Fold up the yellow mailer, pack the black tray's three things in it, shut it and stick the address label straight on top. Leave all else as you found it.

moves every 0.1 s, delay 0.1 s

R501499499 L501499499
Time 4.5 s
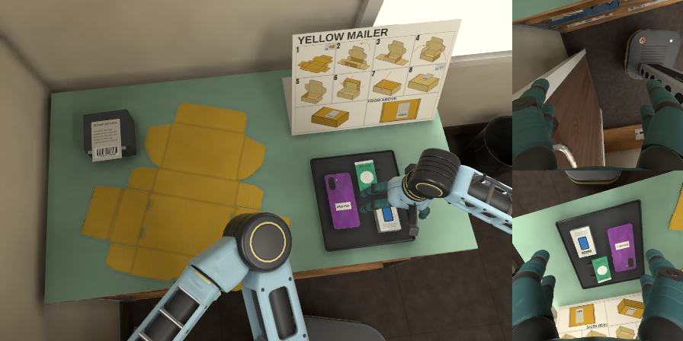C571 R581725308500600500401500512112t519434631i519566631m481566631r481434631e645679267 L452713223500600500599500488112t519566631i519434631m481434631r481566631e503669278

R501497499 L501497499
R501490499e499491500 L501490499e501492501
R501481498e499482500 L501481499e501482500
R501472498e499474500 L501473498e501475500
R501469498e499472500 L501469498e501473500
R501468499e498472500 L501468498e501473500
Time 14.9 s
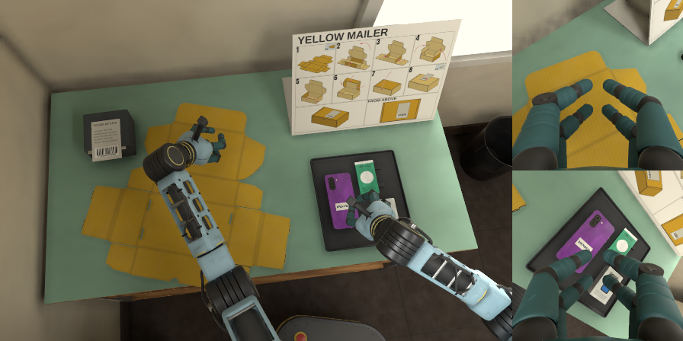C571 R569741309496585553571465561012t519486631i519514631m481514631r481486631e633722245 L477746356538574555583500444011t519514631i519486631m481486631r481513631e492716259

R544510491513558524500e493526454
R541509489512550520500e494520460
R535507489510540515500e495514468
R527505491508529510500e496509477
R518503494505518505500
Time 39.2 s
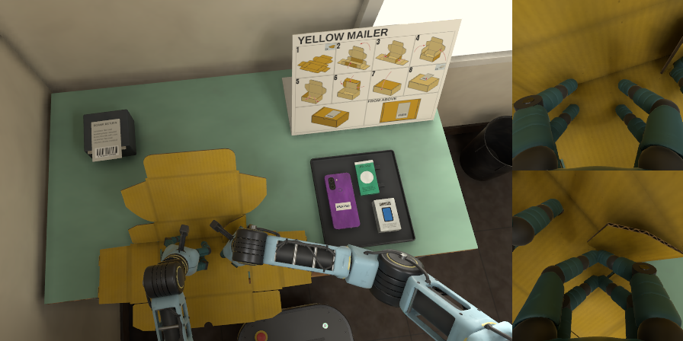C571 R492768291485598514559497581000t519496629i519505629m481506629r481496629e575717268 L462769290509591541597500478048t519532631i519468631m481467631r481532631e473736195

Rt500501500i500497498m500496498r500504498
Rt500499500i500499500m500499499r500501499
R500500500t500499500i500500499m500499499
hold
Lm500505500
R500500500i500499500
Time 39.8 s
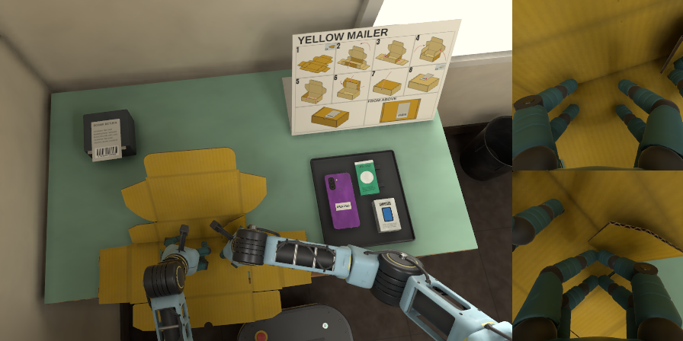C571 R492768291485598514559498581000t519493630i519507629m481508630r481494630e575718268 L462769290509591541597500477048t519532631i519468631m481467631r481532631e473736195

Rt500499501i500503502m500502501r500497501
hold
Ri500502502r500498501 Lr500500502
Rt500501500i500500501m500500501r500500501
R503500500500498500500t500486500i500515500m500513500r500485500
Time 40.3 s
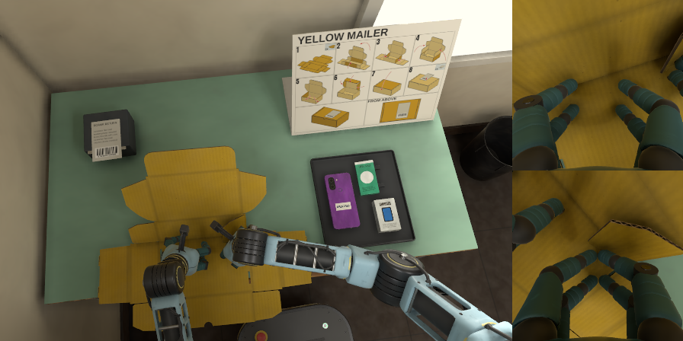C571 R492768290485598514559498581000t519492631i519508631m481509631r481492631e575718268 L462769290509591541597500477048t519532631i519468631m481467631r481532631e473736195

R511499498499494502500t500474500i500530499m500525500r500474500
R518499498499489504500t500466500i500545497m500534500r500465500
R524499499499484507500i500542495m500526500r500474500 Lr500500501
R524499501500480509500i500532494m500515499
R521499501501478511500i500515497r500494499 Lm500506499
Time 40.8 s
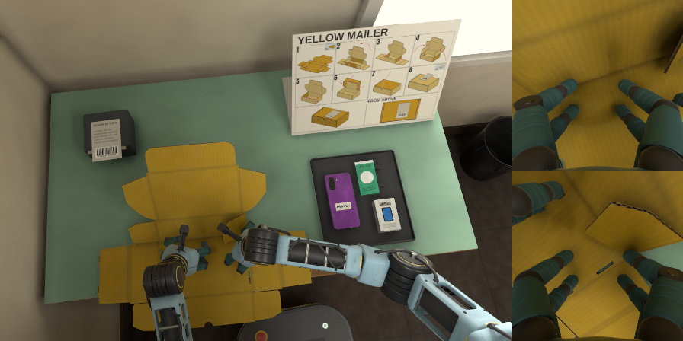C571 R497768290479597512550500586068t519460631i519545630m481538632r481462632e583720269 L462769290510591541597500477048t519532631i519468631m481467631r481532631e473736195

R516499501503478511500t500499500i500494503
R513499501504479512500i500486505
R512499502504480513500t500501500i500485504m500499500r500501500 L500511499r500501501
R513499502504481515500 Lm500506500
R515500503504484517500e543501496
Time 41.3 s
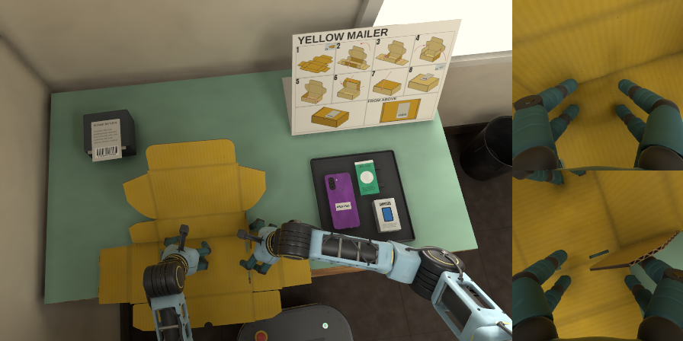C571 R504767290459591506518502598074t519456631i519546631m481544631r481456631e602723270 L462769290510591541597500478048t519532631i519468631m481468631r481532631e473736195

R518501503504489520500e547501491
R520501506503493522500
R520501509503497524500
R521502513502500525500
R521502515502502525500
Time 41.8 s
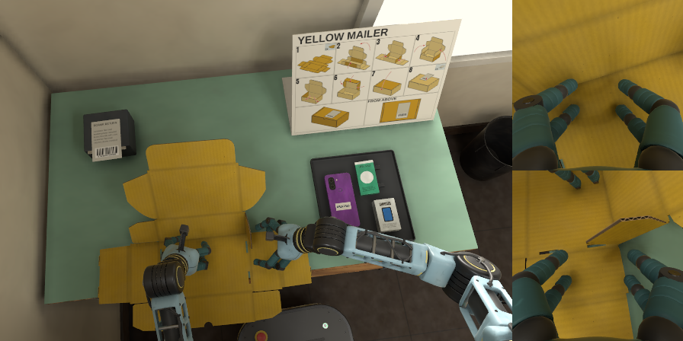C571 R510766292436577503505500600070t519457631i519544631m481543631r481457631e618723266 L462769290510591541597500478048t519532631i519468631m481468631r481532631e473736195

R521502519501504525500
R520502522502504525500 Lm500505501
R518503530502505523500
R514504541502505520500
R505504553501505514500
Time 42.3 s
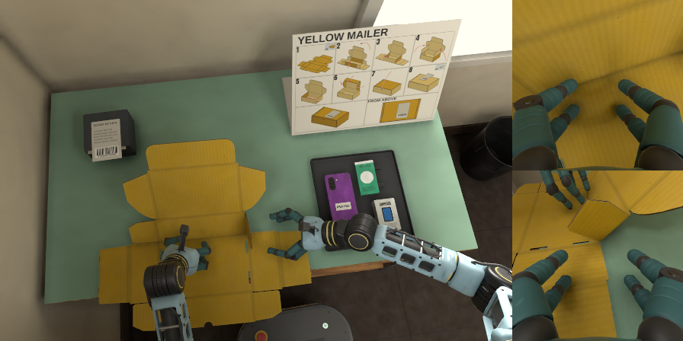C571 R519766301412547508509499600070t519457631i519544631m481543631r481457631e631723259 L462769290509591541598500478048t519532631i519468631m481468631r481532631e473736195

R493504560501503509500
R479504557
R467503544 Lr500501502
R457502527
R452501511
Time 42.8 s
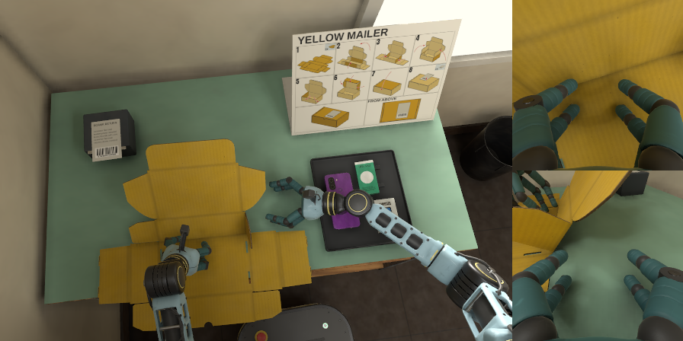C571 R514768323408536511512500599070t519457631i519544631m481543631r481457631e613725265 L462769290509591541598501478048t519532631i519468631m481468631r481532631e473736195

R455501497 Lm500505500
R467499486
R480498477
R491498472e513502496
R497499474e516502496
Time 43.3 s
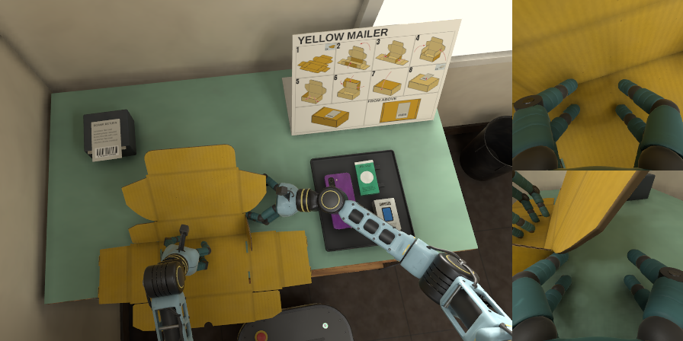C571 R500767320408537512512499599069t518458631i519543631m481543631r481457631e607726266 L462769290509591541598500478048t519532631i519468631m481468631r481532631e473736195

Rt500498500 Lr500500501
R497500490t500494500 Li500499500
Rt500492500 Li500498501
Rt500491500 Lm500503499
Rt500490500
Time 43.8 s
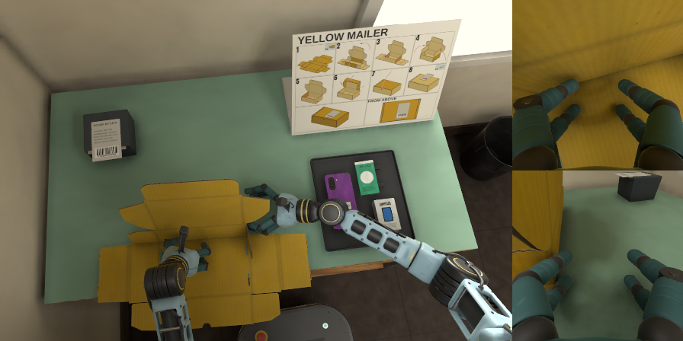C571 R500767315408537512512500599065t518463631i519543631m481543631r481457631e610726265 L462769289509591541598500479046t519532631i519470630m481469631r481532631e473736194

Rt500489499 Li500497501r500501501
Rt500488499e494507491 Lm500501500
Re487514480 Li500497502
Rt501490499e481519472 Li500496502m500499501r500503502
Re475519467
